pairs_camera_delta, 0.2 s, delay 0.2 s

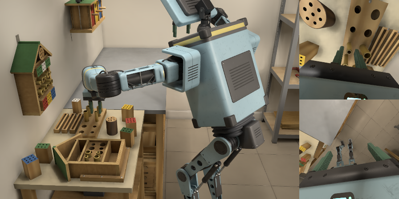R 194 -404 1890, 1 89 45, 73 -31 61, 110. L -286 62 1655, 1 90 44, -100 -2 6, 33. Base. Camera 1665, -1 -89 -45

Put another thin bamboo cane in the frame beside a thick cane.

R: position x=+0 y=+0 z=+0 | L: position x=+0 y=+0 z=-1 grip=-33
